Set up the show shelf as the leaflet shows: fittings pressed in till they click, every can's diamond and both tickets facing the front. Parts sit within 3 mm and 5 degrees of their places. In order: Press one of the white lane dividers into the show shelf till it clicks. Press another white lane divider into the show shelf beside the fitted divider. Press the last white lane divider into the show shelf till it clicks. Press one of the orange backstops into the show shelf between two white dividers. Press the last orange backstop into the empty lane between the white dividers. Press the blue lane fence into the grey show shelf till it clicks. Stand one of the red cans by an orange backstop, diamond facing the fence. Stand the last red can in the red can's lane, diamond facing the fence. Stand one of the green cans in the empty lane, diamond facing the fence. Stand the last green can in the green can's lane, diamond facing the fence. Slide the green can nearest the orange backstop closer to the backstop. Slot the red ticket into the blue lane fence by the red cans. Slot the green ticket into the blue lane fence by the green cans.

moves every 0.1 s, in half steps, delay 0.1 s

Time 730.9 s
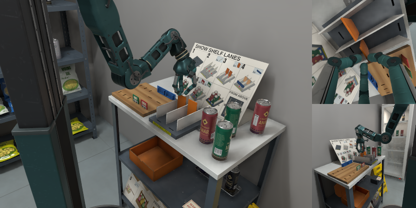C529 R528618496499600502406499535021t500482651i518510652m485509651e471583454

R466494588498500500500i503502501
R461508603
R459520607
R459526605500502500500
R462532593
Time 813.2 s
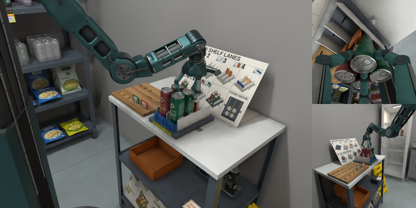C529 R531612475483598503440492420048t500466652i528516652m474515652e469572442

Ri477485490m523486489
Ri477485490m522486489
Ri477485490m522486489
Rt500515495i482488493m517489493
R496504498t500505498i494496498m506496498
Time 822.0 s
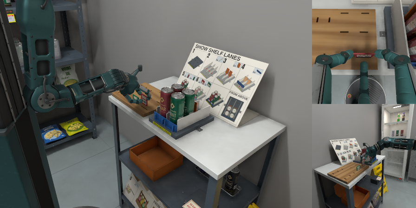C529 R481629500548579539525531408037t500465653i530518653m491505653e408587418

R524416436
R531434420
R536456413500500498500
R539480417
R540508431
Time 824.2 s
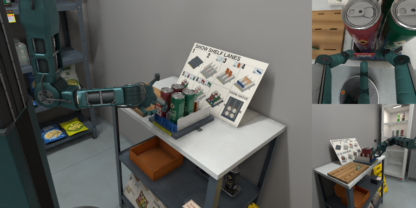C529 R498627468543577547527539412037t500465653i530518653m491505653e413589429

R504504504
R504504504
R504504502
R502506502
R500508502500502500500
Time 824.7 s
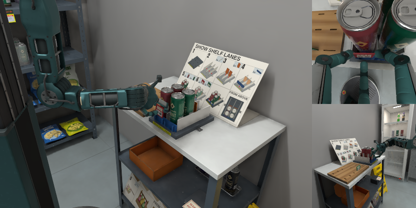C529 R499628469541577549528541413037t500465653i530518653m491505653e415589428

R500506500500506500500
R498504500500514500500
R500502500500518500500
R500504500
R500506500498502498500
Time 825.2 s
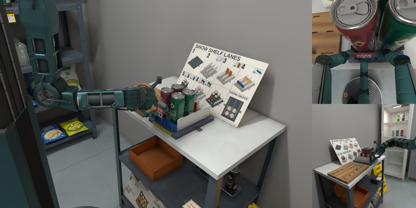C529 R499630469544577546521541411037t500465653i531518653m491505653e411588428

R498508500494498496500
R498508502492494495500
R498504502494496494500
hold
hold
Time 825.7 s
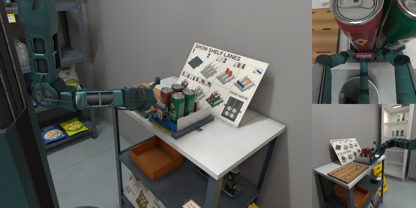C529 R499632470547577542522536409037t500465653i530518653m491505653e410588428

hold
R500508500496498498500
R498516502492496495500
R498516502494496494500
R496512500496498496500
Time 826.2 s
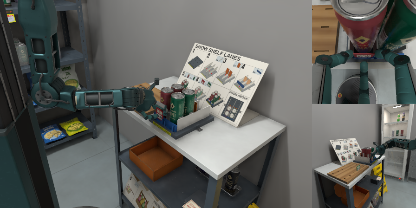C529 R499633470548578541524533409037t500465653i530518653m491505653e410588428

R498506500
hold
hold
Rt500492500i504503500
Rt500488500i507504500
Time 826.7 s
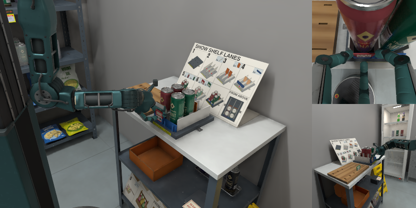C529 R499635470549578540526530408037t500465653i530518653m491505653e409588428

Rt500488499i508505500
Rt500496500i504502500
Rt500503500i500500499
Rt500506500i498499499
hold
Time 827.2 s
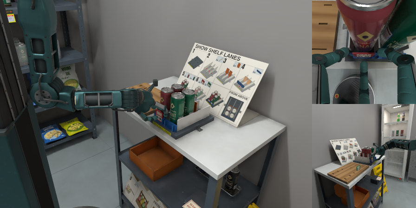C529 R499635470549578540526530408049t500454653i537521653m491505653e409588428

R500502500
Rt500501500
R500500500
hold
hold
R496486496
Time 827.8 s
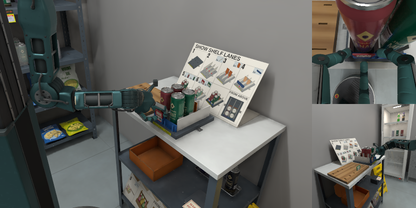C529 R499635470549578540526531408045t500459652i535520652m491505653e409588428

R489470491
R483454489
R479442489
R472430498
R467424512500500502500
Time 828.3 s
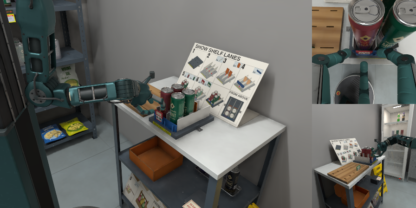C529 R494624467549578539526530408045t500459652i535520652m491505653e405588428

R466436536
R472456560
R478480584
R479498600
R469510600
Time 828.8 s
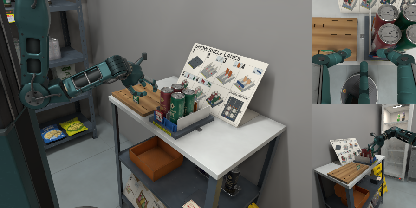C529 R487611483549578539525530408045t500459652i535520652m491505653e402587423

R456522595502500502500
R446534594
R442546590
R451560573
R466568554
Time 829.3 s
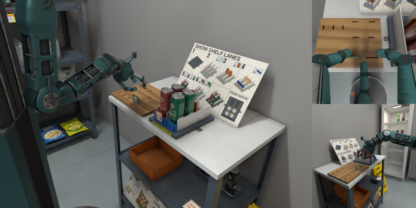C529 R475618506548579539524531408045t500459652i535520652m491505653e410588417

R482562531500500502500
R493548511
R496526500
hold
R500500500
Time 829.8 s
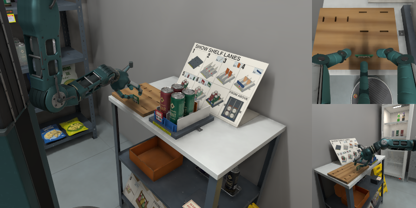C529 R470632514548579539524531408045t500459652i535520652m491505653e414588418

hold
hold
hold
R500516500
R502530500
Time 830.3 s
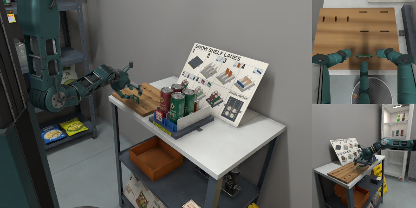C529 R470632514547579539524531408045t500459652i535520652m491505653e414588418

R502534500
R500530500
R500518500
hold
hold
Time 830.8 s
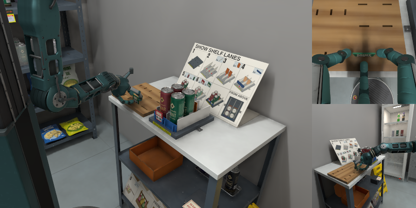C529 R470640514548579539524531408045t500459652i535520652m491505653e414588419

hold
hold
Rt500506500i495497500
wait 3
Rt500503500i498499501
Rt500504500i497498501
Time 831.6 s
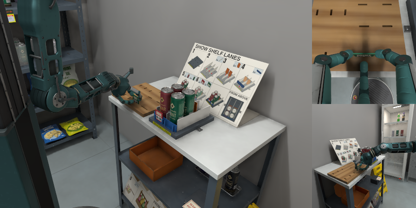C529 R470639514547579539524531408039t500464653i531518652m491505653e414588419

Rt500504499i496498500
Rt500504499i495497499
Rt500504498i494497498
Ri494497497
hold
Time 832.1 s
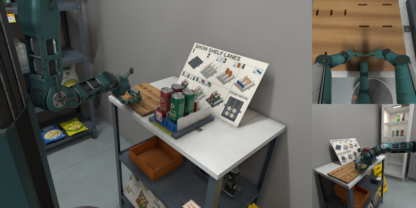C529 R470639514548579539524531408037t500465653i531518653m491505653e414588419

hold
R500486500
R500470500
R500456500
R502440498
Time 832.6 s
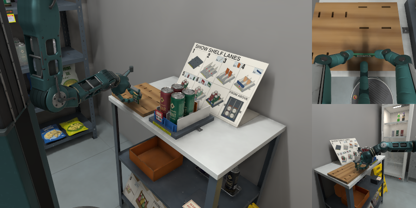C529 R470636514547579539524531408037t500465652i530517652m491505653e414588418

R505420490
R509404479
R516402463
R524412446
R533430428500500498500
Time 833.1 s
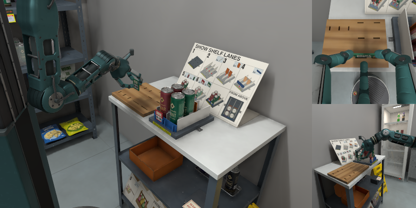C529 R472614509547579539524531408037t500465652i530517652m491505653e412588417

R540450413
R546470403
R549486398
R556496402
R564502406
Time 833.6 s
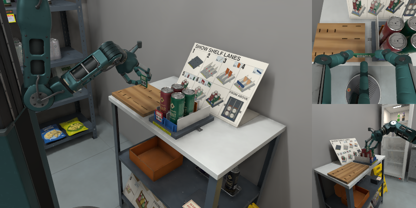C529 R483602485548578540525531408037t500465652i530517652m491505653e404587421

R572512411
R577526417
R569544427
R554560440
R535572460
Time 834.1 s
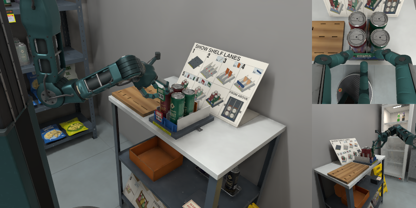C529 R501607462548578540525532408037t500465652i530517652m491505653e416589429

R520576477
R509564487
R504546496
R502524500
hold
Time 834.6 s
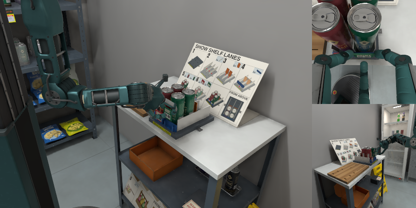C529 R507624455548578540525531408037t500465652i530517652m491505653e419589428

hold
hold
hold
R500502504496502494500
R500506506491506491500
R501508508489508489500
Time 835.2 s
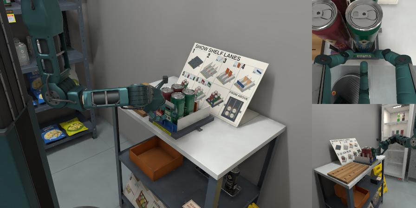C529 R507625455549578539525531408037t500465652i530517652m491505653e418589429

R501508508489508489500
R502508506
R504508504498502498500
R506506504
R506504504
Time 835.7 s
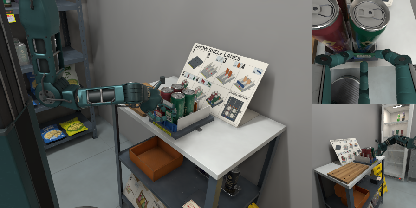C529 R508627457557577530521521405037t500465652i530517652m491505653e413589429

R504504502
R500504502
R498506500500496500500
R500506500500492500500
R502504500500488500500
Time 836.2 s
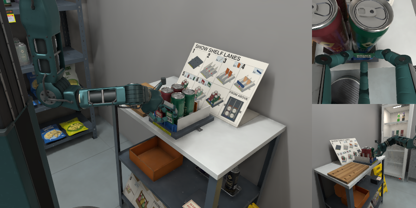C529 R508629458556577530522521405037t500465652i530517652m491505653e414589429

R500504500500484500500
R500504500502488500500
R500506500502496502500
R500506498504504506500
R500506496509506507500
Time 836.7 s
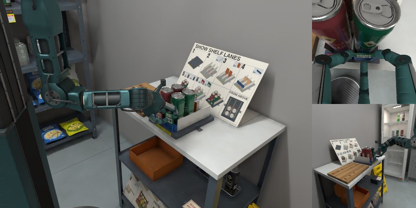C529 R509630458553577536531522408037t500465652i530517652m491505653e418589428

R502504498
R502502500502502502500
hold
hold
hold
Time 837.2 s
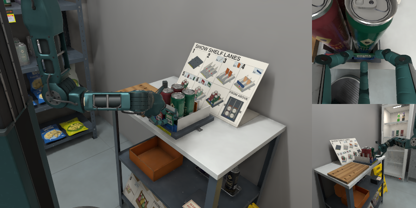C529 R509631457551577538527527408037t500465652i530517652m491505653e419589428

hold
R500506498504502504500
R502510498506504506500
R502510498506504506500
R502510498
